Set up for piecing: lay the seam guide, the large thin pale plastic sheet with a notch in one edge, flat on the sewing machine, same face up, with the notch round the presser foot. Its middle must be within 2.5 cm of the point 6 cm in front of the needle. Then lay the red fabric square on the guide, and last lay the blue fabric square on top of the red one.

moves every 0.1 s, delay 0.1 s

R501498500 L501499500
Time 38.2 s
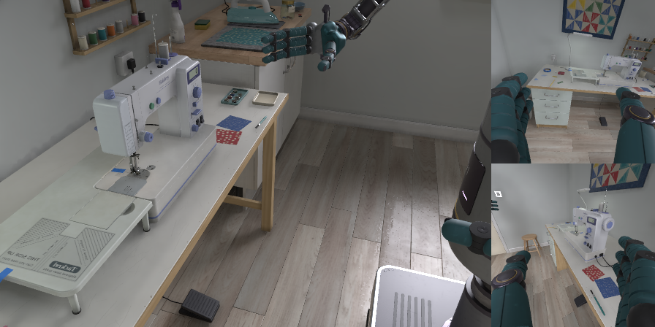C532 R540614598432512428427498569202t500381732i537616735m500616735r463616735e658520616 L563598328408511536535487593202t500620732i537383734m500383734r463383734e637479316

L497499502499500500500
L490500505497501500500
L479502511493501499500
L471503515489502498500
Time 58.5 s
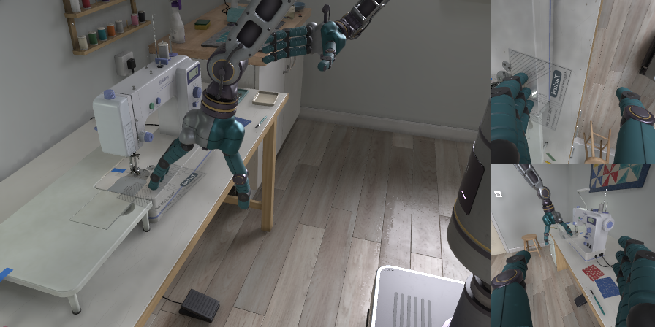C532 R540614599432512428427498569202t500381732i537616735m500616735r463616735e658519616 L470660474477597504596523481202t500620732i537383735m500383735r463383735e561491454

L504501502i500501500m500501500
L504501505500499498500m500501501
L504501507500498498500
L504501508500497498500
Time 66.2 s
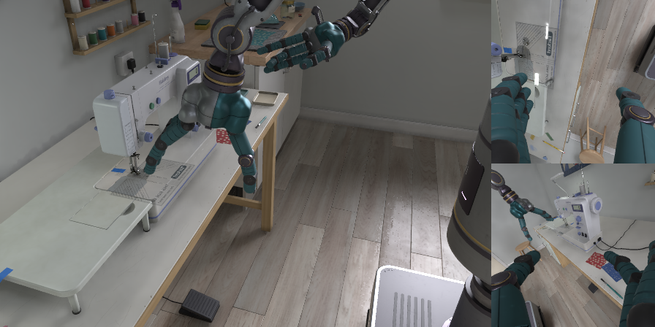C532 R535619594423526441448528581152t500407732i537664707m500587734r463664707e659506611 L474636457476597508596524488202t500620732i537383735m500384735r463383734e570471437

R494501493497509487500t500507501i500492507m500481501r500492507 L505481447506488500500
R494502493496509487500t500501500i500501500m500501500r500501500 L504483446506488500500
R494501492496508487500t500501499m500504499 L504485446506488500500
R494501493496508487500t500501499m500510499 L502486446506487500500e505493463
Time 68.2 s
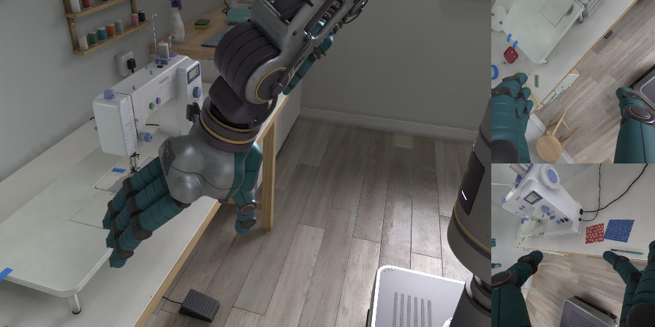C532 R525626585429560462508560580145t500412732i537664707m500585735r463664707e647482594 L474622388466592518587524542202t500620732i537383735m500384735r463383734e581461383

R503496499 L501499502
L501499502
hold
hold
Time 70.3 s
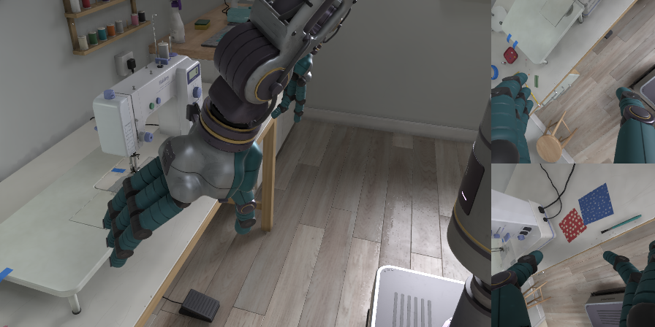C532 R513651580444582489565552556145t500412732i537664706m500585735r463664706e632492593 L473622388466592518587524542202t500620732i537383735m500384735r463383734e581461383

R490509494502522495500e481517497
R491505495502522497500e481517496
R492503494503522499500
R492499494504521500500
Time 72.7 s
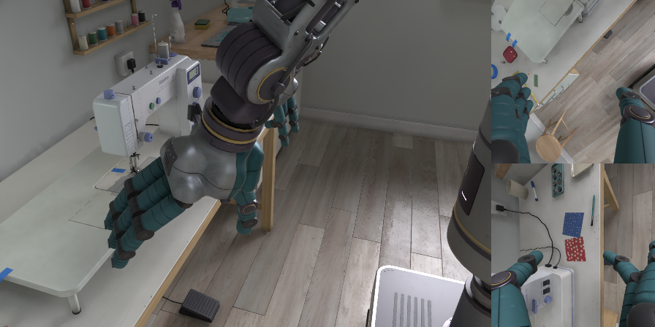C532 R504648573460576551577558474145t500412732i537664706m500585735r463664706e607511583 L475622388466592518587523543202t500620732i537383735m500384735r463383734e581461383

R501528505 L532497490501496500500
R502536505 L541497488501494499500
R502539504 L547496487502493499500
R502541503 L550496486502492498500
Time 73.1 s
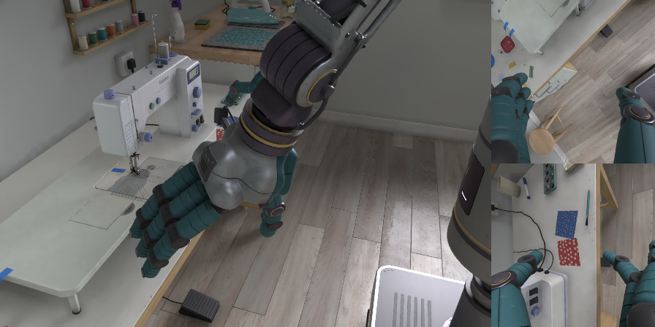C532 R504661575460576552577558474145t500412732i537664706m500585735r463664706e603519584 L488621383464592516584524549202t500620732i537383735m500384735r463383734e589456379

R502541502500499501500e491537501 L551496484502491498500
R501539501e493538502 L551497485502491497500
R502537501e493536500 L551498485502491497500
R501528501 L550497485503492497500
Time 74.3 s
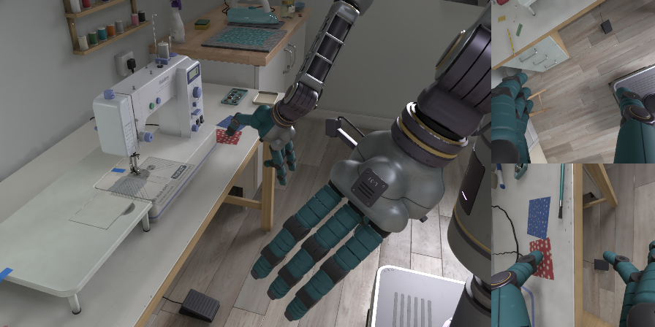C532 R504688576459575551577559474145t500412732i537664706m500585735r463664706e598542583 L533619370463592512568518571202t500620732i537383735m500384735r463383734e623443368

hold
hold
hold
L501498500
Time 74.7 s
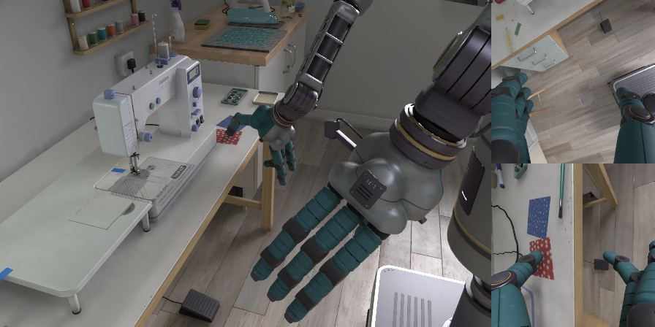C532 R504688576459576551577559474145t500412732i537664706m500585735r463664706e598542583 L533619370464592512569517571202t500620732i537383735m500384735r463383734e622443368

R501499501
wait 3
R501500501
R501502501
hold
hold
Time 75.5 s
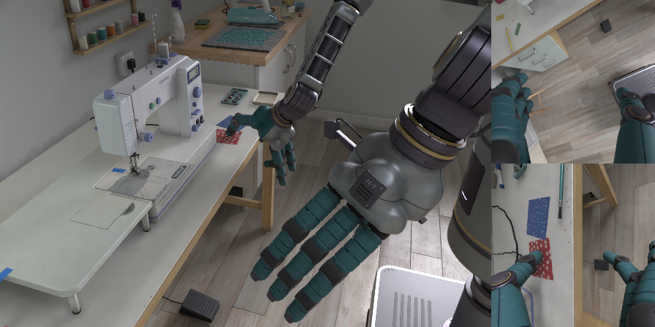C532 R504688576459575551577559474146t500411732i537664706m500585735r463664706e598543583 L533619370464592512569517571202t500620732i537383735m500384735r463383734e622443368

R501500500500500500500
Rt500501500
hold
Rt500502500
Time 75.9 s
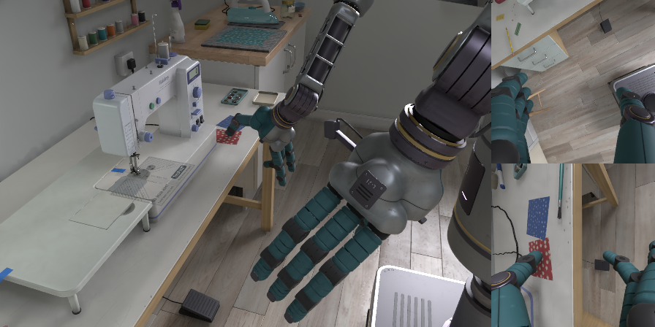C532 R504689576459575552576560474146t500411732i537664706m500585735r463664706e598543583 L533619370464592512569517571202t500620732i537383735m500384735r463383734e622443368

R505500498
R511501495
R518501492
R523500489t500503500
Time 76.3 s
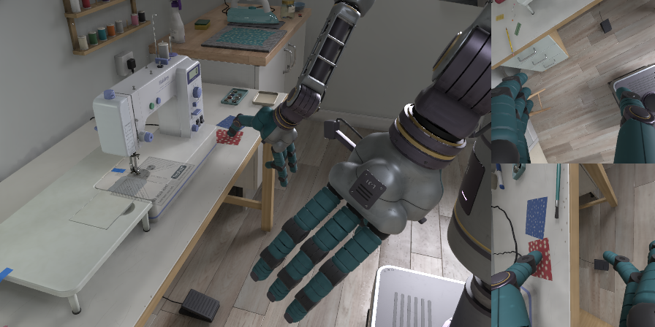C532 R506689575459575552576560474147t500410731i537664706m500585735r463664706e598543583 L533619370464592512569517571202t500620732i537383735m500384735r463383734e622443368

R529500489t500504501
R531500489
R530501492t500505501
R526501493
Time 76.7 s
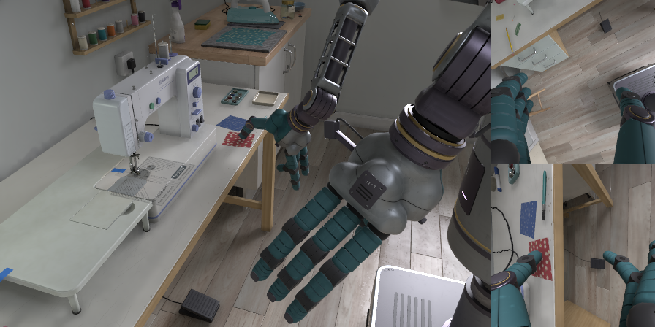C532 R517689570458575551576560475147t500410732i537664706m500585735r463664706e600542585 L533619370464592512569517571202t500620732i537383735m500384735r463383734e622443368

R521501496
R515501497
R509501499t500505501
hold
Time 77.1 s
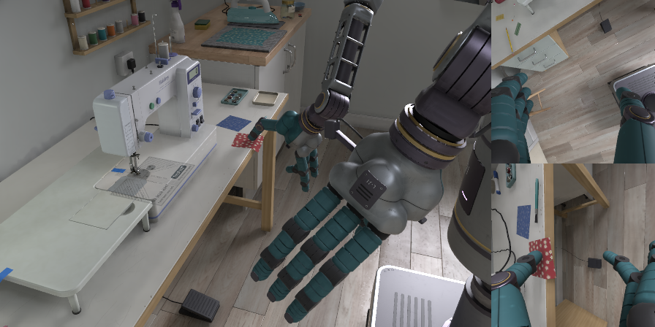C532 R524689568458574552576561475147t500410732i537664706m500585735r463664706e601542587 L533619370464592512569517571202t500620732i537383735m500384735r463383734e622443368

Rt500506500
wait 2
Rt500506501
hold
Rt500504501m500498500
R502496500t500502500m500493500
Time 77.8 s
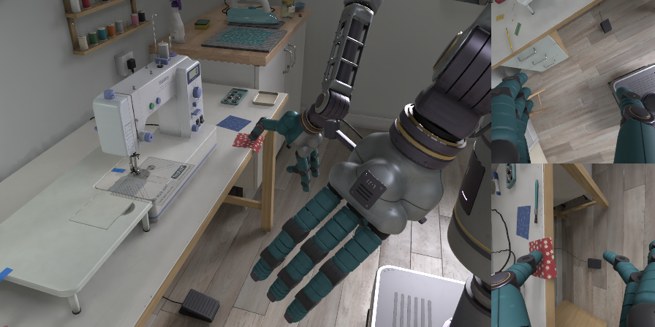C532 R524689568458574552576560475146t500411732i537664706m500585735r463664706e601542587 L533619370464592512569517571202t500620732i537383735m500384735r463383734e622443368

R502490500t500501500m500488500
R501488501m500488500
R500491501m500488500
R497494502m500488500
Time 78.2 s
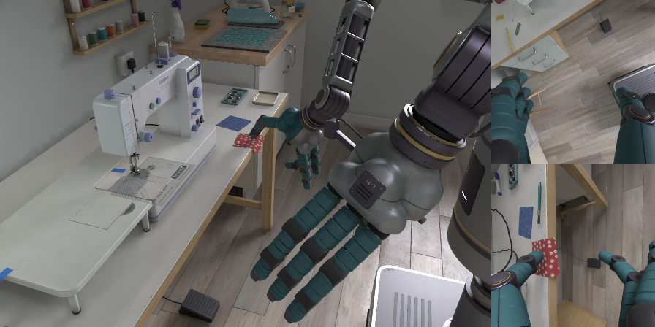C532 R525686568459575552576559474133t500412732i537664706m500573734r463664706e602539587 L533619370464592512569517571202t500620732i537383735m500384735r463383734e622443368

R495494502m500488500
R493494503t500506500i500499501m500497500r500499501
R492494503i500501500m500499500r500501500
R489494503t500510500m500497500
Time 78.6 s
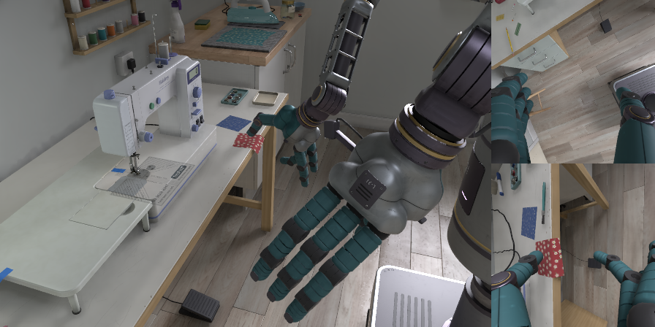C532 R522684569459575552576559474119t500415732i537665706m500563734r463665706e602537587 L533619370464592512569517571202t500620732i537383735m500384735r463383734e622443368

R486493503t500513500
R485493504t500515500i500499501r500499501
R485494504t500512500
R485495505t500512500
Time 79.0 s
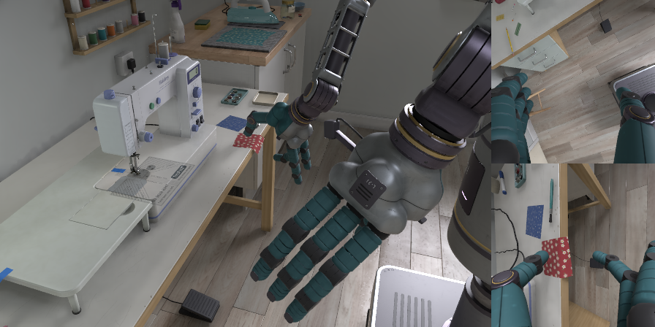C532 R516682570459575552577559474103t500428732i537664707m500560735r463663707e601536585 L533619370464592512569517571202t500620732i537383735m500384735r463383734e622443368

R486496504t500501500m500496500
R488496504t500501500m500499500
R490496503t500504500
R491497503t500504500i500499500m500497500r500499500
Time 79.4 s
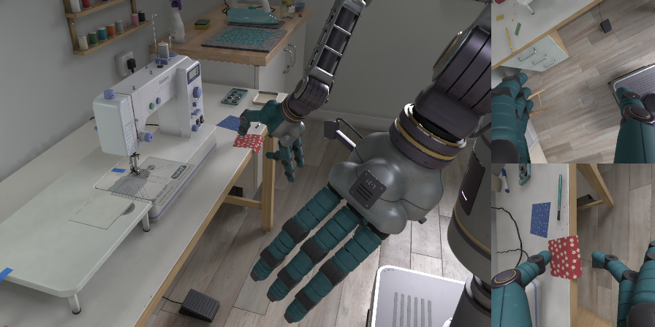C532 R510681572460575552577559474095t500434732i537664707m500558735r463664707e599536584 L533619370464592512569517571202t500620732i537383735m500384735r463383734e622443368

R493498502t500501500i500500499m500501500r500500499
R495498502t500502500i500501499r500501499
R496497501
R494498502
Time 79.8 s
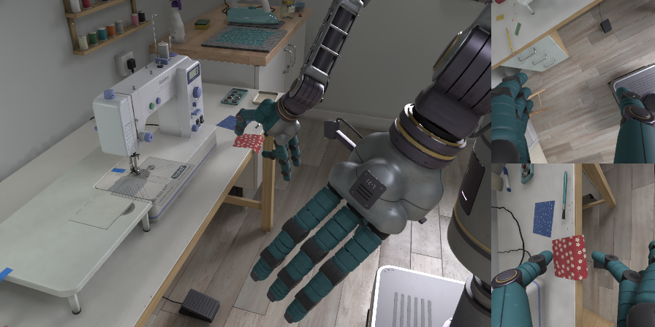C532 R507681573459575552577559474093t500437732i537664706m500558735r463664706e599536583 L533619370464592512569517571202t500620732i537383735m500384735r463383734e622443368

R491500503
R489499505
R489495505
R493489503
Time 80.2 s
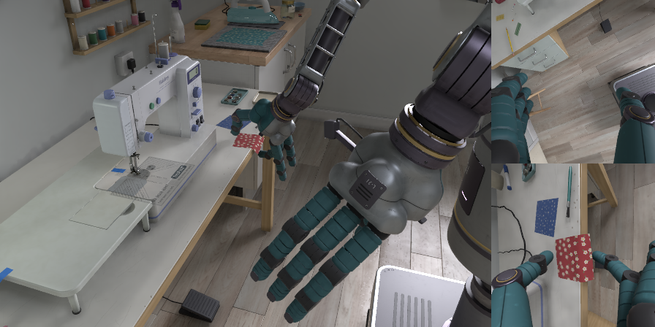C532 R503681574459575552577559474092t500438732i537664707m500558735r463664707e598537582 L533619370464592512569517571202t500620732i537383735m500384735r463383734e622443368

R497486501
R501484500e504493503
R501484501e504494503
R501484501
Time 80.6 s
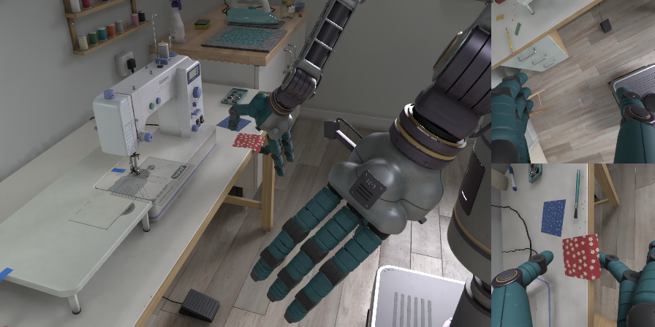C532 R502676574459575552577559474093t500438732i537664707m500559735r463664707e598534582 L533619370464592512569517571202t500620732i537383735m500384735r463383734e622443368

R501484500
R502485500
R502486500m500499500
R502489501
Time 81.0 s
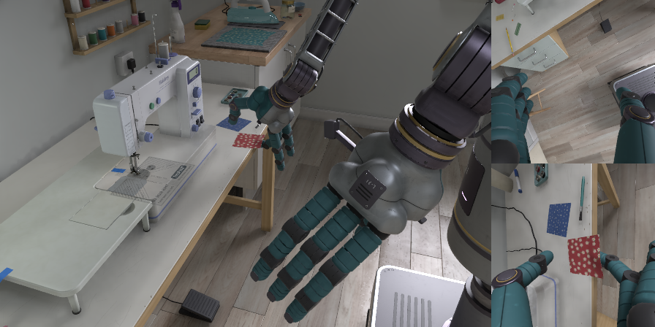C532 R502670574459575551576559474093t500438732i537664707m500559735r463664707e600530583 L533619370464592512569517571202t500620732i537383735m500384735r463383734e623444368

hold
hold
hold
hold
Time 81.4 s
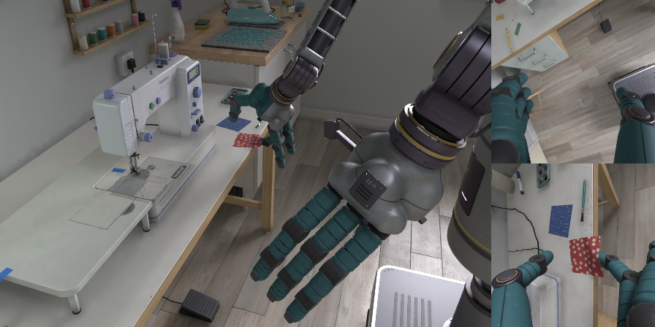C532 R502669574459575552577559474093t500438732i537664707m500559735r463664707e601528583 L533619370464592512569517571202t500620732i537383735m500384735r463383734e623444368

hold
hold
R502499499t500504500m500495500
R503500499t500505500
R503501499t500505500m500495500
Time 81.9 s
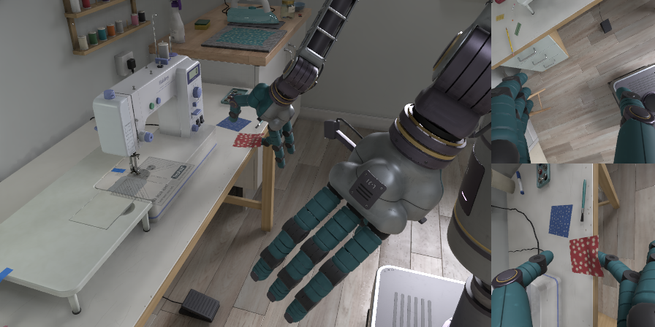C532 R502669574459575552576559474091t500438732i537664707m500558735r463664707e600528583 L533619370464592512569517571202t500620732i537383735m500384735r463383734e623444368

R503501500t500505500m500495500
R504501499t500505500m500495500
R504500499t500505500m500495500
R504500500t500505500m500495500
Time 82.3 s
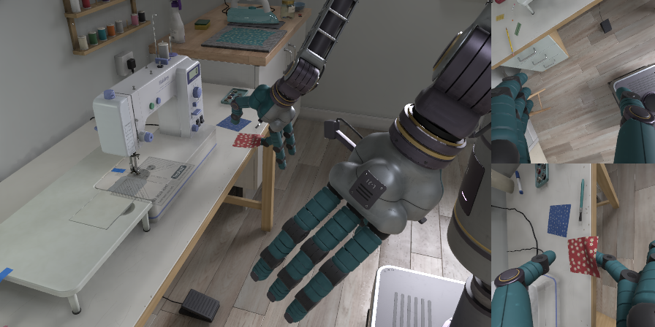C532 R503670574459575552576559474079t500444732i537664707m500552735r463664707e600528583 L533619370464592512569517571202t500620732i537383735m500384735r463383734e623444368

R504500500t500505500m500495500
R504501500t500505500m500495500
R504501499t500505500m500494500
R504501499t500505500m500494500
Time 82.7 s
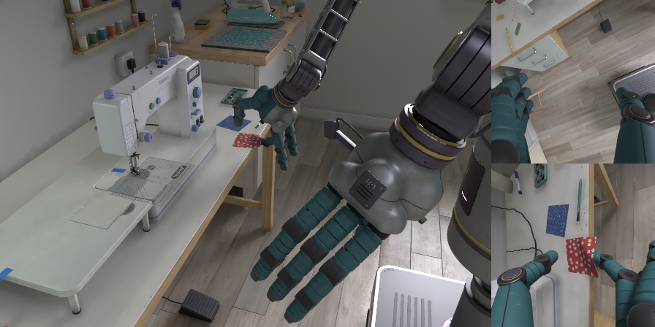C532 R504671573459575552576559474066t500450732i537664707m500545735r463664707e600529583 L533619370464592512569517571202t500620732i537383735m500384735r463383734e623444368

R504501499t500505500m500495500
R504501500t500505500m500495500
R504500500t500505500m500495500
R503500499t500505500m500495500
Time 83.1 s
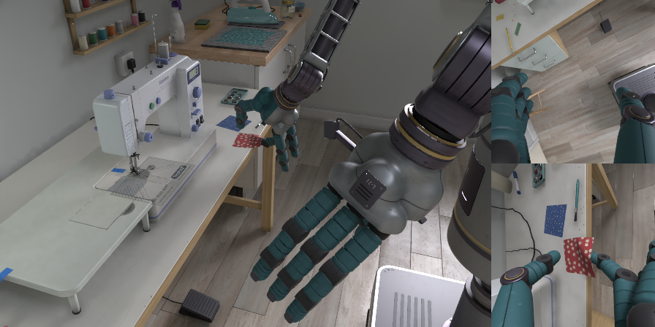C532 R506672573459575552576559474054t500456732i537664707m500538735r463664707e601529584 L533619370464592512569517571202t500620732i537383735m500384735r463383734e623444368

R503500499t500505500m500495500
R504501499t500505500m500495500
R504501500t500505500m500495500
R504501500t500505500m500495500
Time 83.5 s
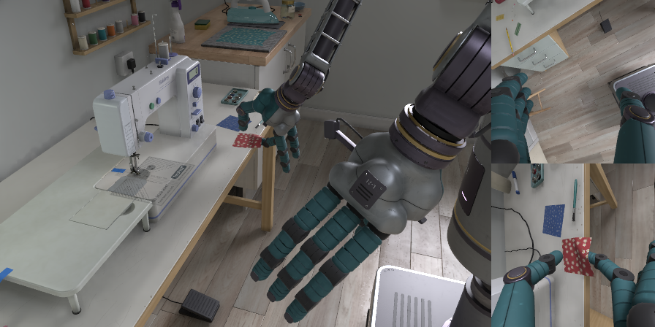C532 R507672572459575552576559474043t500461732i537664707m500533735r463664707e601530584 L533619370464592512569517571202t500620732i537383735m500384735r463383734e623444368

R503500500t500505500m500495500
R503500499t500505500m500501500
R504500499t500505500m500502500
R504501499t500505500m500502500
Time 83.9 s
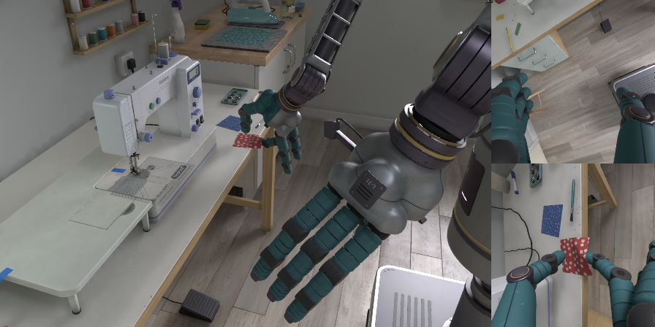C532 R508673572459575552576559474033t500467732i537664707m500528735r463664707e601530584 L533619370464592512569517571202t500620732i537383735m500384735r463383734e623444368

R504501500t500505500
R504501500t500505500
R504500500t500505500
R504500499t500505500
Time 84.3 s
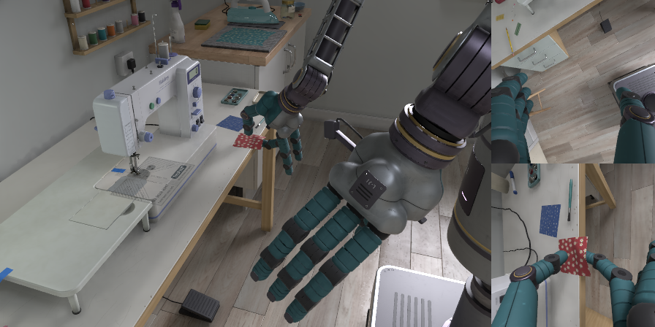C532 R509674572459575552576559474029t500473732i537664707m500530735r463664707e601531584 L533619370464592512569517571202t500620732i537383735m500384735r463383734e623444368

R503500499t500505500
R503501499t500505500
R504501500t500505500
R504501500t500505500
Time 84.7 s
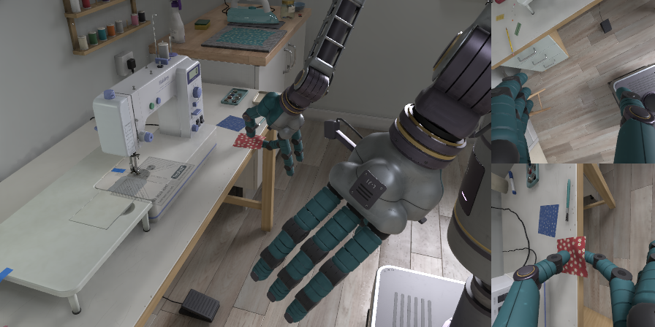C532 R510675571459575552576559474023t500479732i537664707m500530735r463664707e601531584 L533619370464592512569517571202t500620732i537383735m500384735r463383734e623444368

R504500500t500505500
Rt500505500
Rt500505500
Rt500505500
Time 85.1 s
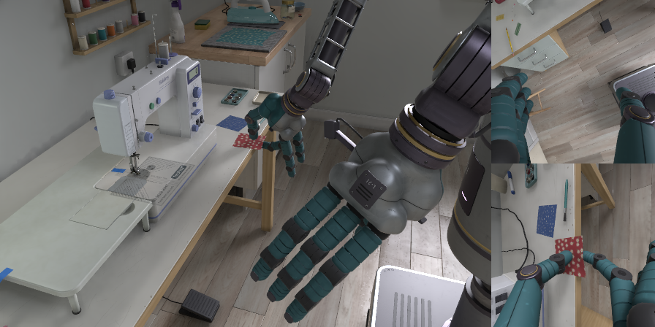C532 R511676571459575552576559474017t500485732i537664707m500530735r463664707e601532584 L533619370464592512569517571202t500620732i537383735m500384735r463383734e623444368

Rt500505500
Rt500505500
R500498500t500499500m500498500
R497494501t500493500m500497499
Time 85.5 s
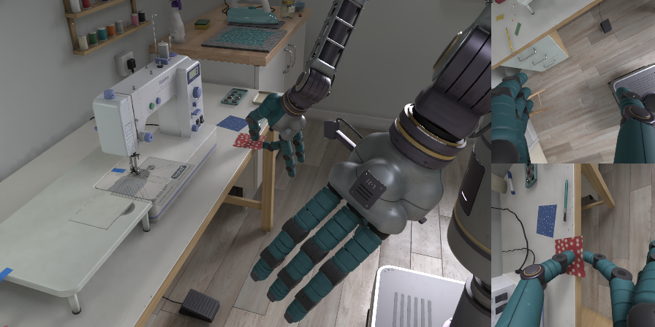C532 R511676571459575552576559474011t500491732i537664707m500530735r463664707e601532584 L533619370464592512569517571202t500620732i537383735m500384735r463383734e623444368

R495492502t500487500m500495499
R496493502t500485500m500495500
hold
R501498500
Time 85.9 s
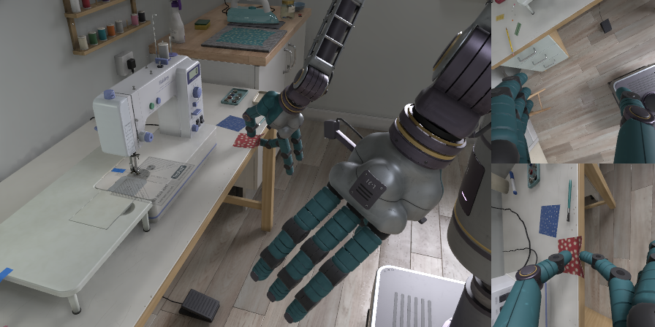C532 R509674572459575552576559474017t500480732i537664707m500526734r463664707e601530584 L533619370464592512569517571202t500620732i537383735m500384735r463383734e623444368

Rt500497500
hold
hold
R502500501t500503500m500497500
R502501500t500505500m500495500
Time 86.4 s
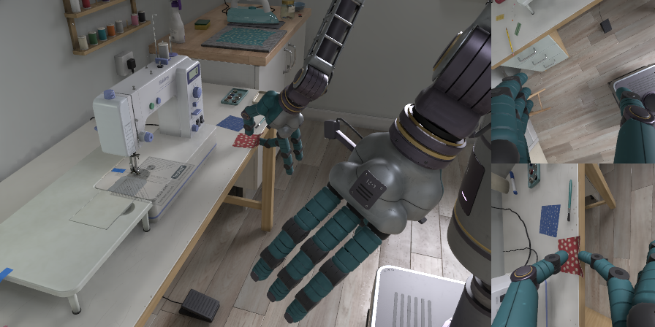C532 R509674572459575552576559474022t500474732i537664707m500524735r463664707e601530584 L533619370464592512569517571202t500620732i537383735m500384735r463383734e623444368

R503502500m500495500
R503501499t500505500m500495500
R504500500t500505500m500495500
R504500499t500505500m500495500
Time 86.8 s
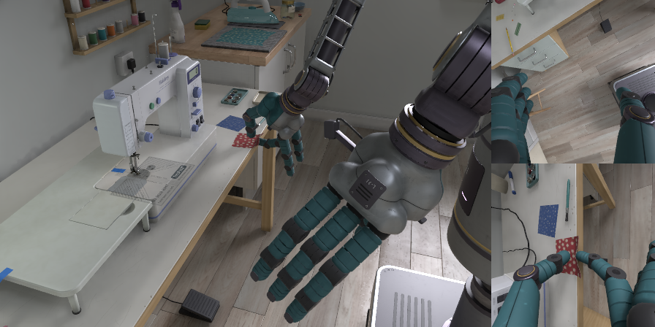C532 R510675571459575552576559474010t500479732i537664707m500518735r463664707e601531584 L533619370464592512569517571202t500620732i537383735m500384735r463383734e623444368

R503500500t500505500m500495500
R503501500t500505500m500495500
Rt500505500m500495500
R502499500t500505500m500494500
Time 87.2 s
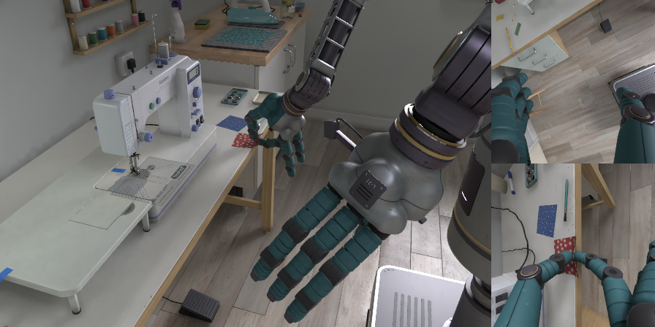C532 R511676571459575552576559474000t500485732i537664707m500512735r463664707e601531584 L533619370464592512569517571202t500620732i537383735m500384735r463383734e623444368

Rt500505500m500493499
Rt500503499m500495498
Rt500507497i500496503m500490496r500496503
R500497500t500509496i500490508m500486494r500490508
R498490501i500490508m500487495r500490508
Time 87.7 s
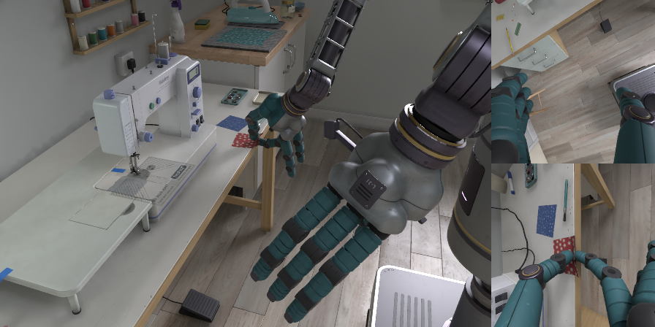C532 R511676571459575552576559474000t500485733i537661709m500512736r463661709e601532584 L533619370464592512569517571202t500620732i537383735m500384735r463383734e623444368

R496480501t500508497i500490508m500488495r500490508
R494465501t500507497i500490507m500489495r500490507
R492453500i500489507m500489496r500489507e508469499
R496448497t500506498i500489507m500490497r500490507e510467499
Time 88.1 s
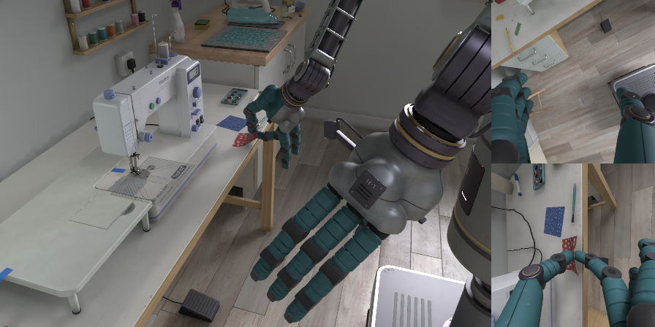C532 R509666571459575552576560475000t500486733i537648719m500512736r463648719e602526584 L533619370464592512569517571202t500620732i537383735m500384735r463383734e623444368

R500451494m500490496
R503461494i500498502r500497502
R504474495i500501499r500500499
R503487498i500502499m500491496r500502498
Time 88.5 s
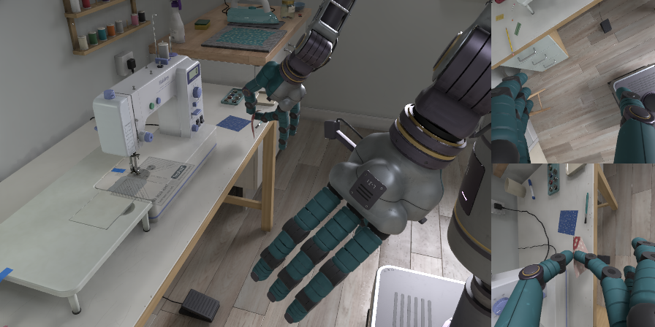C532 R509649569459575551577559475000t500486733i537640724m500512736r463640725e606512584 L533619370464592512569517571202t500620732i537383735m500384735r463383734e622443368

R501495500500501500500i500502498r500503498
Ri500503498r500503499
Rr500502499
Ri500502499r500501499
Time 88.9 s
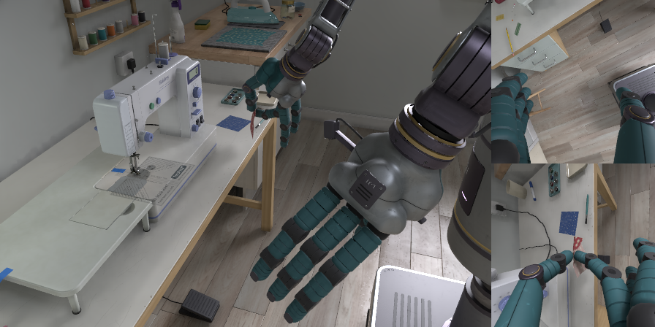C532 R509647569459575552576559474000t500486733i537643722m500513736r463644722e607510583 L533619370464592512569517571202t500620732i537383735m500384735r463383734e622443368

Rr500501499
Ri500501499
hold
hold
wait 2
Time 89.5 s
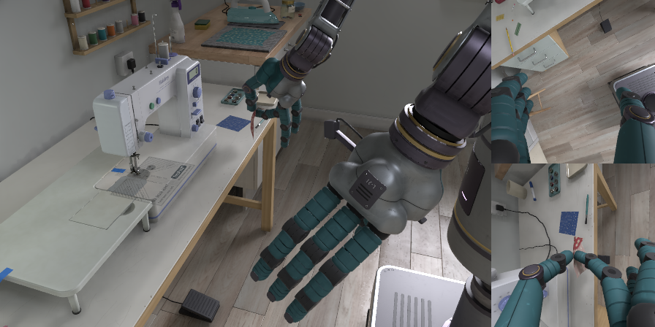C532 R509647569459575552576559474000t500486733i537645721m500513736r463644721e607510583 L533619370464592512569517571202t500620732i537383735m500384735r463383734e623443368

hold
hold
hold
hold
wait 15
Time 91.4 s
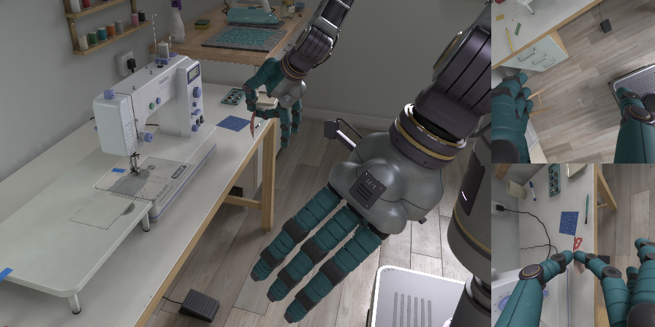C532 R509647569459575552576559474000t500486733i537645721m500513736r463644721e607510583 L533619370464592512569517571202t500620732i537383735m500384735r463383734e622443368

hold
hold
hold
hold
hold
